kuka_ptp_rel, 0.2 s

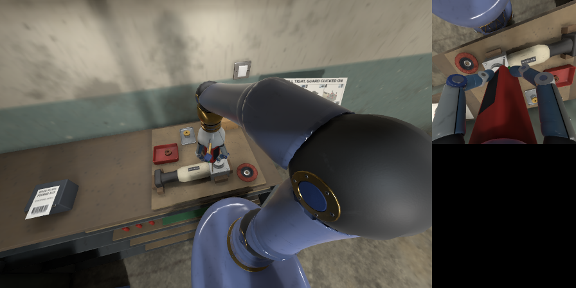R joints -1 -8 10 126 2 62 -30, 345 62 207, 0 0 -100, 76 65 0, 38, tips 0 -28 145, 25 4 145, -17 21 144. Torso joints 579. Base. Head -14 52. Camera 13 132 697, 60 -15 -78, -25 -97 0

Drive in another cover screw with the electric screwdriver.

PTP_REL {A1 -0.47, A2 -0.42, A3 -0.13, A4 -0.17, A5 -0.40, A6 0.46, A7 -3.59}
GRIP(22.6)
